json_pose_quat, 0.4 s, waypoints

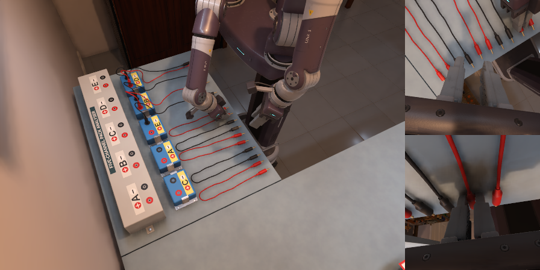R 247 161 18, -58 0 -82, 0 -100 0, 11. L 245 336 197, 25 -23 -94, -67 -74 0, 25. Base. Camera 613 705 870, -24 -49 -84, -90 44 0
{"right": {"position": [0.247, 0.161, 0.018], "rotation": [0.002, -0.953, 0.000, 0.304], "gripper": 0.011}, "left": {"position": [0.245, 0.336, 0.197], "rotation": [0.064, 0.919, -0.355, 0.159], "gripper": 0.025}, "base": [0.000, 0.000, 0.000]}

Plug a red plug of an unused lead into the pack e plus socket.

{"right": {"position": [0.247, 0.161, 0.050], "rotation": [0.036, -0.959, -0.008, 0.280], "gripper": 0.000}}
